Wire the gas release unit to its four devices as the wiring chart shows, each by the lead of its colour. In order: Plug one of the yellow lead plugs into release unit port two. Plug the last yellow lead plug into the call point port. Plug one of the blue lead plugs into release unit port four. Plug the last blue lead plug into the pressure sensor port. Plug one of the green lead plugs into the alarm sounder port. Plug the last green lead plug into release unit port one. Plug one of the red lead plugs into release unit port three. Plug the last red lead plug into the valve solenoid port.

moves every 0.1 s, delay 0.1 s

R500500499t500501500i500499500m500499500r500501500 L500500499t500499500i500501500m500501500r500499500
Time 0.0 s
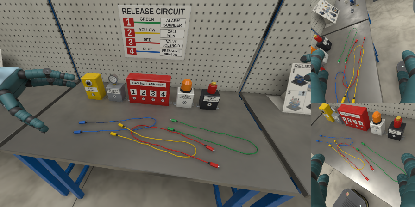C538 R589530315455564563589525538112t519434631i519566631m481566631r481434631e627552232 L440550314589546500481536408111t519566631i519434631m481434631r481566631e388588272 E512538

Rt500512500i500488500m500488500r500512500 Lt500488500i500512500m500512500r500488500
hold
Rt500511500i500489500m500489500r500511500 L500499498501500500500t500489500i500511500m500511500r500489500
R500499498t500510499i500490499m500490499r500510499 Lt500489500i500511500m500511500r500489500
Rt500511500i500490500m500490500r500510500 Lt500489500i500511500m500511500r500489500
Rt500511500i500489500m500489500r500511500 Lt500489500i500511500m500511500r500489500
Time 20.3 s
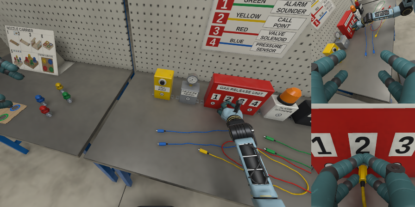C548 R595633364524535591597499475000t519496631i519505633m481511630r481487631e581619239 L424546302587546518500536407050t519533631i519467631m481467631r481533631e382584252 E500548

R503500508
hold
hold
R501501499501500500500
R500500498502500500500
R500500498
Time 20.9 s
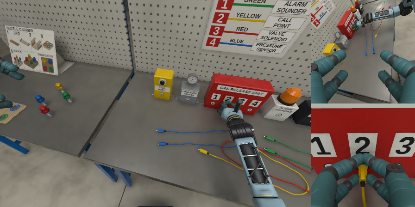C548 R595633364524535591597499475000t519496631i519505633m481511630r481487631e581619239 L424545302587546518500536407050t519533631i519467631m481467631r481533631e382584251 E500548

hold
hold
hold
Rt500523486m500468480r500533480
R500499500t500512492i500476483m500479488r500522488
R500498500t500489499i500505496m500502498r500499498
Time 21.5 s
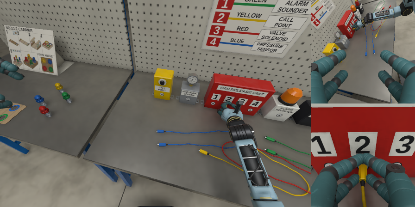C549 R595634363524534591597500475000t519495631i519505633m481512630r481487631e580619236 L424546302587546518500536407050t519533631i519467631m481467631r481533631e382584250 E500548

R500497499500499500500t500474500i500522498m500520500r500482500
R500492495498498501500i500529500m500523501r500478501
R499486491496496501500t500480501m500522501r500479501
R496478484493493502500i500515500m500511500r500490500
R493474479490489501500m500503500
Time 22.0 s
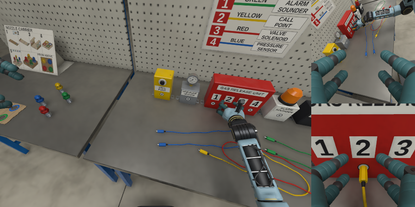C549 R595630361521537591598500478047t519468631i519531632m481534631r481466631e585618235 L424546302587546518500536407050t519533631i519467631m481467631r481533631e382584250 E500548

R488476474487485501500
R483482471485482500500
R479489470485480499500e550465489
R478495470485478499500
R477499470486478498500
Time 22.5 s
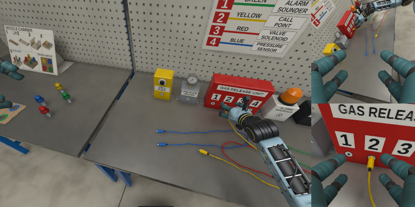C549 R589624352504551586600497497051t519467631i519534631m481534631r481466631e599609231 L424546302587546518500536407050t519533631i519467631m481467631r481533631e382584250 E500548

R477501470487477499500
R476502469488477499500
R476502468490476500500
R476503467493475500500
R476504467495474501500
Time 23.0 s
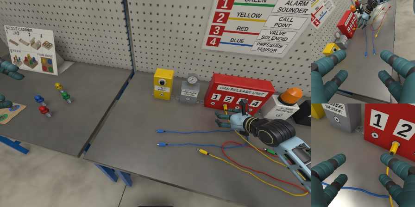C549 R579624340480564574596497528051t519467631i519534631m481534631r481466631e613596227 L424546302587546518500536407050t519533631i519467631m481467631r481533631e382584250 E500548

R477505466497474502500
R477505466499474503500
R478506466501475504500
R478506467502475504500
R478506468503475505500
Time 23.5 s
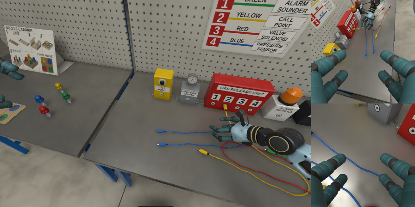C549 R569627326455565561581501559051t519467631i519534631m481534631r481466631e619585221 L424546302587546518500536407050t519533631i519467631m481467631r481533631e382584250 E500548

R479506468504475505500
R479507468505475506500
R480507468506476506500
R482506471506478506500
R484505475505481506500
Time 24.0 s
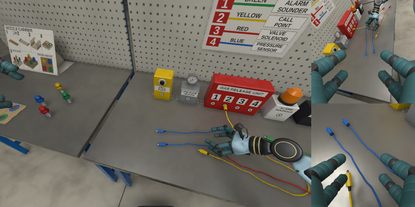C548 R560629314433558546557501582051t519467631i519534631m481534631r481466631e617585216 L424546302587546518500536407050t519533631i519467631m481467631r481533631e382584250 E500548

R488504481504485505500
R491503486503490503500
R495502491502494502500
hold
hold
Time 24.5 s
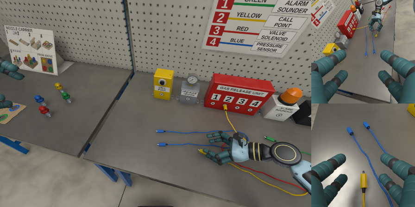C548 R556631307423553537543499590051t519467631i519534631m481534631r481466631e615589214 L424546302587546518500536407050t519533631i519467631m481467631r481533631e382584250 E500548

hold
hold
R502510500502500505500t500505500i500495500m500495500r500505500
R504520500504499510500
R504529500506499514500t500505500i500495500m500495500
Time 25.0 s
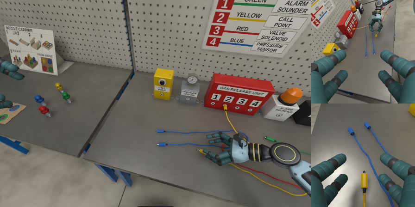C548 R556632307422550537542500591047t519469631i519532631m481532631r481467631e614589213 L424546302587546518500536407050t519533631i519467631m481467631r481533631e382584250 E500548

R504531500506500514500t500505500i500495500m500495500r500505500
R502527499505500510500t500505500i500495500m500495500r500505500
R500519499t500505500i500495500m500495500
R500511499501500502500t500505500i500495500m500495500r500505500
R500505499t500505500i500495500m500495500r500505500
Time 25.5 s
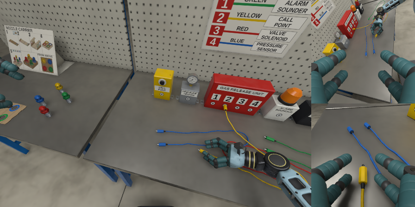C548 R557642307415536539542500591033t519476631i519525631m481525631r481474631e606600213 L424546302587546518500536407050t519533631i519467631m481467631r481533631e382584250 E500548

Rt500505500i500495500m500495500r500505500
Rt500505500i500495500m500495500r500505500
Rt500505500i500495500m500495500r500505500
Rt500505500i500495500m500495500r500505500
Rt500505500i500495500m500495500r500505500
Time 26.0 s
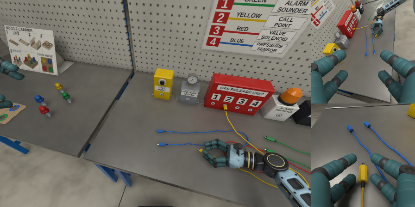C548 R557643307415536539542500591017t519484631i519518631m481518631r481482631e605600213 L424546302587546518500536407050t519533631i519467631m481467631r481533631e382584250 E500548

Rt500505500i500495500m500495500r500504500
Rt500505500i500495500m500495500r500504500
Rt500505500i500495500m500495500r500504500
Rt500505500i500495500m500500499r500499500
Rt500505500i500495500m500501500r500499500
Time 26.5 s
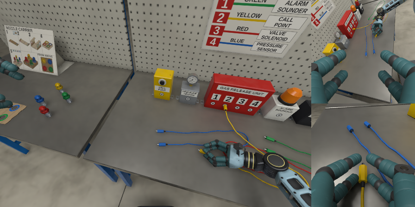C548 R557643307415536539542500591003t519492631i519511631m481514631r481485631e605600213 L424546302587546518500536407050t519533631i519467631m481467631r481533631e382584250 E500548

Rt500504500i500495500
Ri500495500
Rt500504498i500495498m500494498r500507498
Rt500511494i500484492m500483493r500518493
Rt500519489i500473483m500472485r500529485
Rt500522486i500468477m500467480r500533480
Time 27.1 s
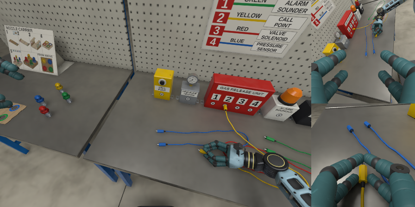C548 R557643307415536539542500591000t519495631i519507631m481513631r481486631e605600213 L424546302587546518500536407050t519533631i519467631m481467631r481533631e382584250 E500548

R501499499
R500492499500502500500r500532480e505494497
R499483500499504499500m500468480e507489494
R495472505497509496500e512482492
R490465511495513494500e519476496
R482468519492516491500e527471510
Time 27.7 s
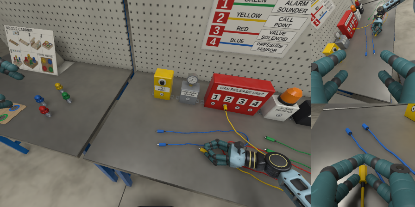C548 R556638309419539543547501588000t519497630i519506631m481512631r481487631e609595211 L424546302587546518500536407050t519533631i519467631m481467631r481533631e382584250 E500548

R475474525489518489500e534467530
R470481529488518489500
R469485531488518489500
R470487533488519488500m500476484r500524484
R471489535488520487500
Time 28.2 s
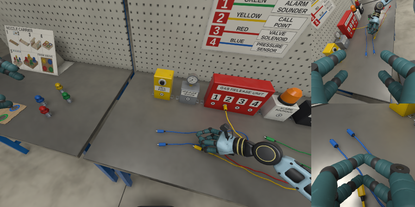C549 R546630319437558551566506575000t519497630i519506631m481505628r481495628e618589227 L424546302587546518500536407050t519533631i519467631m481467631r481533631e382584250 E500548

R470489538489522487500
R468490540490523488500
R465491541493524489500
R463492541496525491500
R462494540500525493500
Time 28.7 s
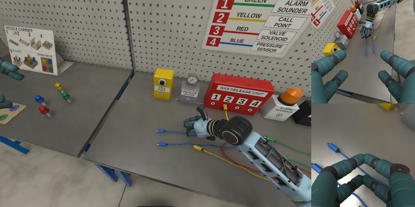C549 R536628333460573555583504555000t519497630i519506631m481505628r481495628e604605244 L424546302587546518500536407050t519533631i519467631m481467631r481533631e382584250 E500548

R462495539503526495500
R464498536507525496500
R465499534511524498500
R468502531514523499500
R470503529516522500500e454506513
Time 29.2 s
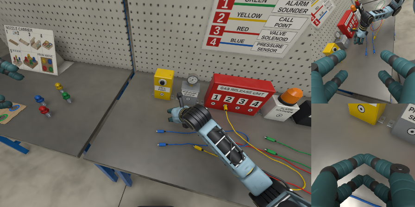C549 R523627349486573567597497524000t519497630i519506631m481505628r481495628e580614260 L424546302587546518500536407050t519533631i519467631m481467631r481533631e382584250 E500548

R472504527517521501500
R472505526518520501500
R472505526518519501500
R473506526519519501500
R476508525518517501500
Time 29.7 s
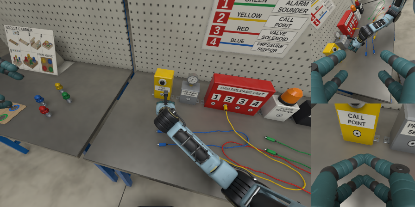C549 R511628362510554583599496491000t519497630i519506631m481505628r481495628e559615266 L424546302587546518500536407050t519533631i519467631m481467631r481533631e382584250 E500548

R481511523517514500500
R487513519514509500500
R494513515510505499500
R498510509
hold
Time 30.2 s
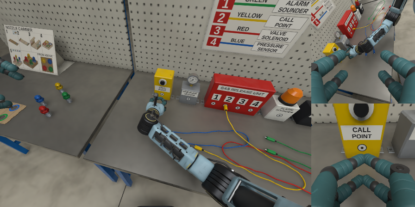C549 R505632371524537590597500474000t519497630i519506631m481505628r481495628e549611269 L424546302587546518500536407050t519533631i519467631m481467631r481533631e382584250 E500548

R501503501501500500500
hold
hold
hold
hold
hold
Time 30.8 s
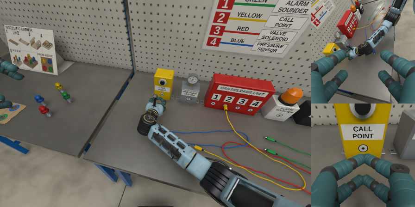C549 R505633372524536590597500474000t519497630i519506631m481505628r481495628e548611270 L424546302587546518500536407050t519533631i519467631m481467631r481533631e382584250 E500548

hold
R502499499
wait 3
R501495498499500500500t500520488i500469479m500477485r500523485
R500488495498500501500t500509493i500481487m500488492r500513492
R499477492495500502500t500487500i500506498m500510501r500490501e501499502
R498467488492500502500t500473501i500525500m500527503r500474503e500498502
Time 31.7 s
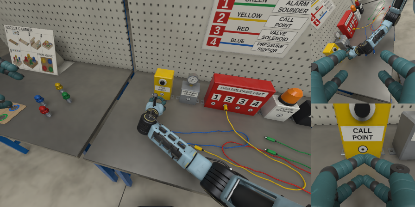C549 R505631371524537590597500474000t519496630i519506630m481505628r481494628e548611269 L424546302587546518500536407050t519533631i519467631m481467631r481533631e382584250 E500548

R497456484490500503500i500527501m500528503r500473503e496497504
R496450482488500503500t500480501i500523502e491495505
R497451482489500503500m500511501r500489501e488493507
R497456485490500502500
R498467488492500502500
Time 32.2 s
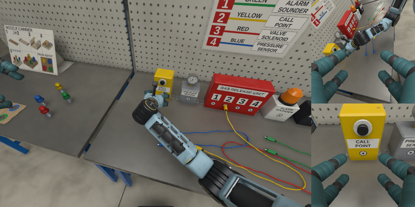C549 R504614365522551583597500475049t519467631i519533631m481533631r481467631e546610271 L424546302587546518500536407050t519533631i519467631m481467631r481533631e382584250 E500548

R499477491
R500486495497500501500
hold
hold
hold
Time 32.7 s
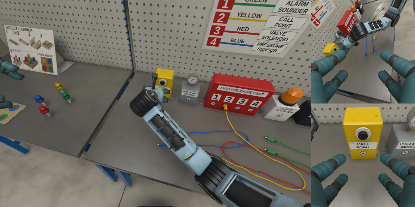C549 R503608363521556580597500475050t519467631i519533631m481533631r481467631e544609272 L424546302587546518500536407050t519533631i519467631m481467631r481533631e382584250 E500548

hold
R504501496499498500500
R508503492498495500500
R514506486496490500500
R521508481495486499500
R526511476494481499500
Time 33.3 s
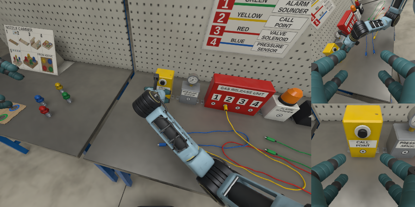C549 R505609360516558580598500481050t519467631i519533631m481533631r481467631e549612269 L424546302587546518500536407050t519533631i519467631m481467631r481533631e382584250 E500548

R530512472494478499500e547517477
R532513470494476500500e553514474
R533513469495476500500e556510472
R533514468496475500500
R533514468496475500500
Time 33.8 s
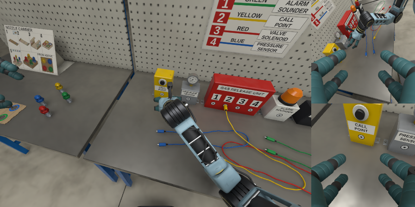C549 R515614351495563577600499508050t519467631i519533631m481534631r481467631e565617261 L424545302587546518500536407050t519533631i519467631m481467631r481533631e382584250 E500548

R533514467497474501500
R534514467498474501500
R534514467499474502500
R534514467500474502500
R534514467501474503500
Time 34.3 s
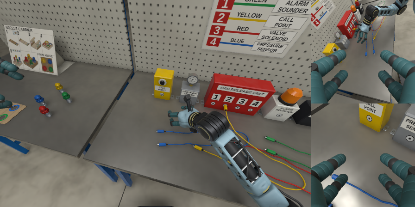C549 R527620338469566569591500541050t519467631i519533631m481534631r481467631e588615246 L424546302587546518500536407050t519533631i519467631m481467631r481533631e382584250 E500548

R534513467502475503500
R534513467503475504500
R534513468503475504500
R533513468504475505500
R533513470505476506500
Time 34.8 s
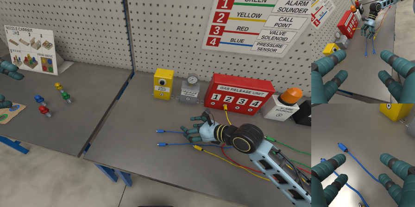C548 R540626324442562553569502573050t519467631i519533631m481534631r481467631e614595229 L424546302587546518500536407050t519533631i519467631m481467631r481533631e382584250 E500548

R531511474505479506500
R527509478505482505500
R521507483505486504500
R515505487504490503500
R509503492
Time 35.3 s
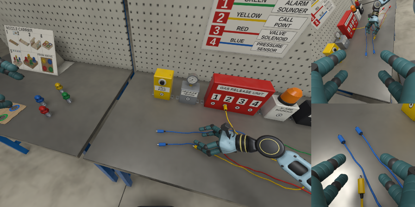C549 R549630314427555540549501587050t519467631i519533631m481534631r481467631e619587223 L424546302587546518500536407050t519533631i519467631m481467631r481533631e382584250 E500548

hold
R502500498500499501500
hold
hold
hold
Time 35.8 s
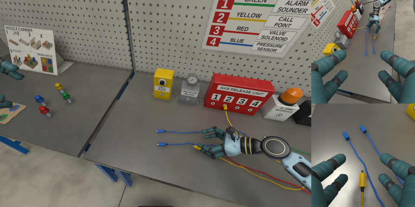C549 R551630313424553537544500590050t519467631i519533631m481534631r481467631e618588221 L424546302587546518500536407050t519533631i519467631m481467631r481533631e382584250 E500548

R501510498503500505500t500505500i500495500m500495500r500505500
R502521497505500510500
R502530497507500514500t500505500i500495500m500495500r500505500
R501533497507500514500t500505500i500495500m500495500r500505500
R499528497505500510500t500505500i500495500m500495500r500505500
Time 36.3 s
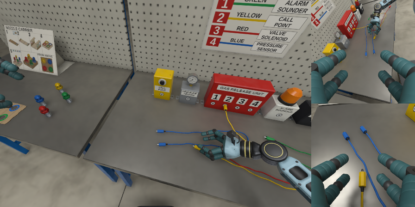C548 R552636312419543540544500590041t519472631i519529631m481529631r481471631e610597217 L424546302587546518500536407050t519533631i519467631m481467631r481533631e382584250 E500548

R499520498t500505500i500495500m500494500r500505500
R499511499502500502500t500505500i500495500m500494500r500505500
Rt500505500i500495500m500494500r500505500
Rt500504500i500495500m500494500r500505500
Rt500504500i500495500m500494500r500505500
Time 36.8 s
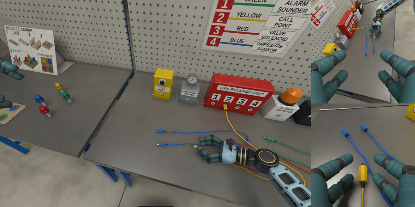C549 R551643312416536541544500590027t519479631i519522631m481522631r481478631e606601217 L424546302587546518500536407050t519533631i519467631m481467631r481533631e382584250 E500548

Rt500504500i500495500m500494500r500505500
Rt500504501i500495500m500494500r500505500
Rt500504500i500495500m500494499r500505500
Rt500505500i500495500m500493499r500505500
Rt500506500i500495500m500493500r500505500
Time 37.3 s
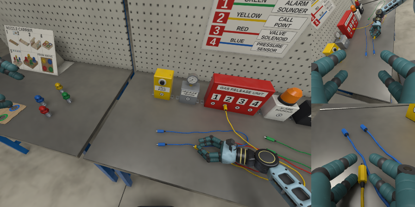C548 R551643312416536541544499590015t519484631i519516631m481516632r481484631e606601217 L424546302587546518500536407050t519533631i519467631m481467631r481533631e382584250 E500548

Rt500505500i500495500m500494500r500501500
Rt500505500i500495500m500499500
Rt500506500i500495500m500500499
Rt500505500i500495500
Rt500505500i500495500
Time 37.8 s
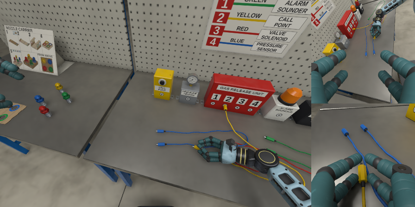C548 R551643312416536541544500590000t519493631i519509631m481514632r481485632e606601217 L424546302587546518500536407050t519533631i519467631m481467631r481533631e382584250 E500548

Rt500506499i500494499
Rt500506499i500493499
R501499499t500504499i500494499m500498499r500502499
R500493499499502500500t500508496i500487494m500489496r500511496
R499484501499504499500t500516491i500476486m500477489r500523489e509489496
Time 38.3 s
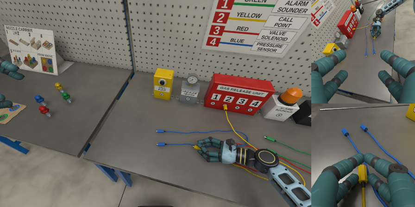C548 R551642312416536541544500590000t519496632i519508633m481514631r481486631e606601217 L424546302587546518500536407050t519533631i519467631m481467631r481533631e382584250 E500548

R496473507497509497500t500523485i500466476m500467481r500533481
R491465515495514495500t500524484i500464474m500466479r500534479
R484467526492518493500t500523485r500534479
R477473534491519492500t500521485i500465474m500475483r500525483e530472541
R474479540491520492500t500521486
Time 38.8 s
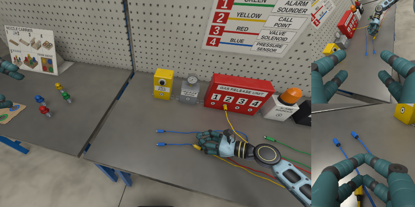C548 R548633318426545550557503582000t519497631i519507632m481504628r481495628e613594218 L424546302587546518500536407050t519533631i519467631m481467631r481533631e382584251 E500548

R473483544491521491500
R473485547491522491500
R472487548491523490500
R471488549492525490500
R469490548493526491500
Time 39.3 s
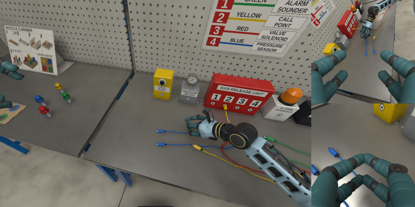C549 R538628335448560560577504563000t519497631i519506632m481505628r481495628e610600236 L424545302587546518500536407050t519533631i519467631m481467631r481533631e382584250 E500548

R467492545496527493500
R465494541499527495500
R464496536502527496500
R465498532505526497500
R465500527508526498500e440510520
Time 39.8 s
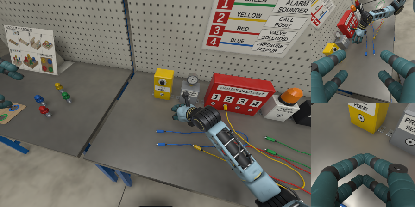C549 R526627353476566571595500532000t519497631i519506632m481505628r481495628e585614254 L424546302587546518500536407050t519533631i519467631m481467631r481533631e382584250 E500548

R466502523511525499500
R467503520513524500500
R468504518514523501500
R468505517515522501500
R469506517515522501500
